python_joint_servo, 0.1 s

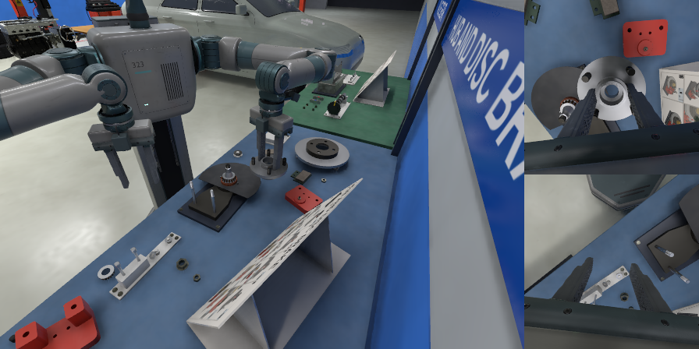R joints 89 47 -79 137 -83 97 -68, 421 -199 179, 0 0 -100, 38 93 0, 66. L joints 89 37 -84 114 -89 96 -7, 546 155 163, 0 0 -100, 99 11 0, 55. Torso joints 678. Base. Camera 1021 -265 607, -60 50 -62, 62 78 2
right.servo_j([1.551, 0.826, -1.383, 2.393, -1.454, 1.698, -1.181])
right.gripper.move(0.066)
left.servo_j([1.556, 0.649, -1.461, 1.988, -1.548, 1.669, -0.125])
left.gripper.move(0.055)
torso.move(0.678)
base.move(0.000, 0.000, 0.000)

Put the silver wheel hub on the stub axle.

right.servo_j([1.543, 0.828, -1.388, 2.396, -1.467, 1.694, -1.181])
left.servo_j([1.576, 0.592, -1.428, 2.115, -1.495, 1.692, -0.163])
left.gripper.move(0.045)
torso.move(0.683)
